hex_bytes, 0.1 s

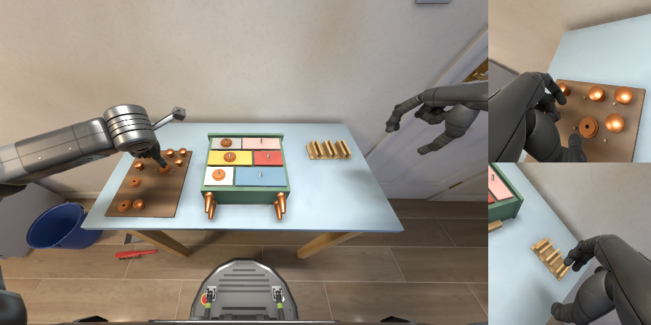R 344 239 248, 0 100 0, -33 0 94, 55, tips 15 12 125, 24 81 125, 6 82 125, -10 40 66, -22 39 59. L -271 401 321, 1 100 0, 69 0 -73, 29, tips 16 -17 107, 16 -77 108, 7 -44 74, -10 -40 66, -21 -39 60. Base. Head 0 46. Camera 469, 0 80 60, 100 0 0

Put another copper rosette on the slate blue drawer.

8008008008008008006E28008008008008008008008008008008008008008008007FC7FE839800800800B39800800800800800800800800800800800800800800800800800800800800
